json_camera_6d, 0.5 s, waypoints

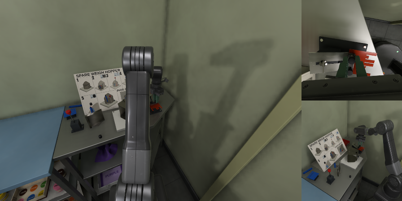R 40 -1 882, 0 81 59, 61 46 -64, 17. Base. Camera 601, 0 -81 -59
{"arm": {"position": [0.040, -0.001, 0.882], "rotation": [0.791, -0.362, 0.494, 0.612, 0.463, -0.641], "gripper": 0.017}, "base": [0.000, 0.000, 0.000]}

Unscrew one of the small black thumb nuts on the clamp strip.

{"arm": {"position": [0.039, -0.001, 0.882], "rotation": [0.268, -0.570, 0.777, 0.963, 0.161, -0.215], "gripper": 0.030}, "base": [0.000, 0.000, 0.000]}
